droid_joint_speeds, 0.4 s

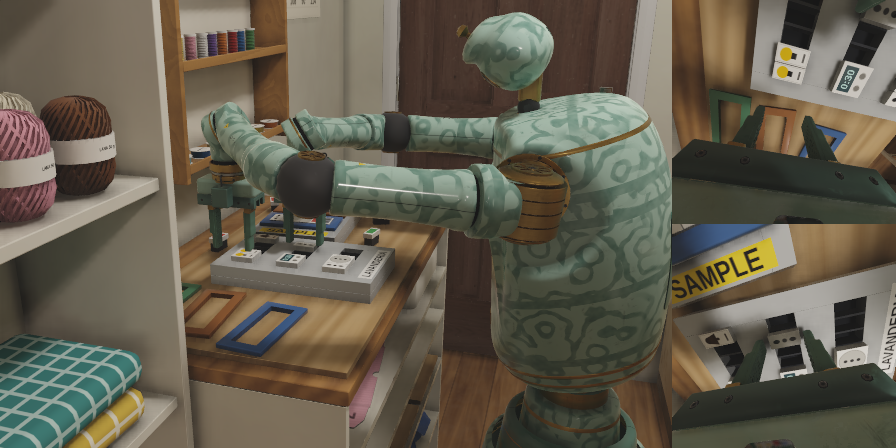R joints 103 7 -82 80 129 -121 25, 533 15 78, 1 0 -100, -100 0 -1, 53. L joints 110 25 -87 71 134 -120 -2, 619 159 107, 0 0 -100, -100 0 0, 53. Torso joints 211. Base. Camera 74 1246 532, 29 -91 -31, -95 -30 0

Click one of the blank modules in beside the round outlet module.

[0.04, 0.52, 0.04, 0.54, 0.17, -0.07, -0.13, 0.52, 0.00, 0.00, 0.00, 0.00, 0.00, 0.00, 0.00, 0.52, 0.000, 0.000, 0.000, 0.000]
